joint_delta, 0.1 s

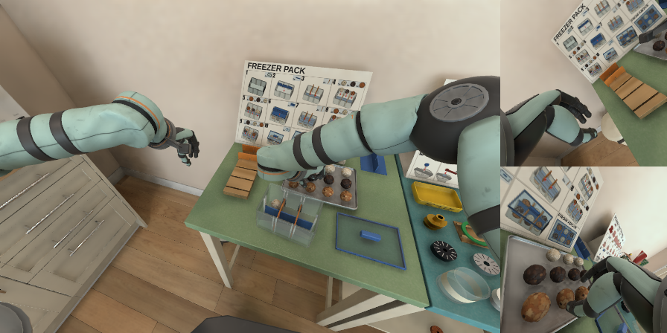R joints 116 17 -120 84 -132 108 -68, 540 -85 53, 14 -24 -96, 50 -82 28, 25, tips 12 13 104, 13 65 105, 5 37 62. L joints 67 82 -50 128 88 -90 93, 478 250 154, 0 0 -100, -100 -1 0, 18, tips 12 -24 105, 20 -55 105, 5 -54 105. Torso joints 236. Base. Camera 148 19 501, 68 15 -72, 19 -98 -2

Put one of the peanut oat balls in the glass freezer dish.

R492496498495497497505499t500501500i500500500m500500499 L500499500499500500499501t500500500i500499501m500500500 B500500500
